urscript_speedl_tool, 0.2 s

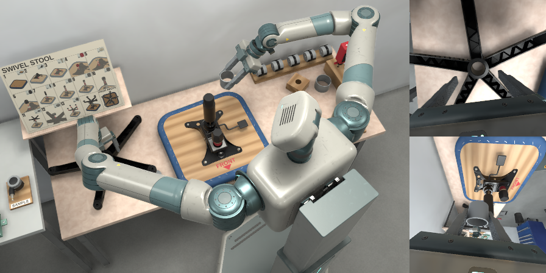R 28 1437 1071, -61 77 -19, 29 0 -96, 57. L -501 1693 869, 0 100 0, 81 0 58, 122. Base. Camera 1784, -3 87 49, 100 4 0

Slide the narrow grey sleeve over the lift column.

speedl(in_tool([-0.191, 0.085, 0.040, -0.34, 0.01, -0.44]), a=5) # right
rq_move(149) # right
speedl(in_tool([0.000, 0.000, 0.000, 0.00, 0.00, 0.00]), a=5) # left
rq_move(12) # left
set_base([0.000, 0.000, 0.00])
